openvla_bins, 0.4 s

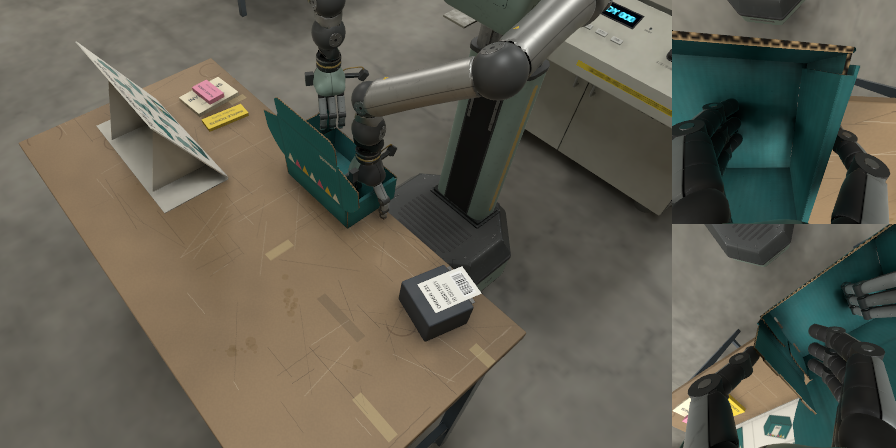R -17 -281 1358, 0 63 78, 18 76 -62, 56, tips 0 -37 145, 23 36 146, 0 36 146, -23 36 147. L 80 -61 1351, 3 65 76, 63 57 -52, 100, tips 0 60 145, 23 -58 147, 0 -58 147, -23 -58 147. Base. Camera 1053, 1 -61 -79

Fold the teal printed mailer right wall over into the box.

103 97 124 115 120 107 103 128 127 129 128 125 128 128 125 128 128 124 128 128 128 128 128 128 128 203 128 128 128 128 128 128 128 128 128 128 129 128 128 128 128
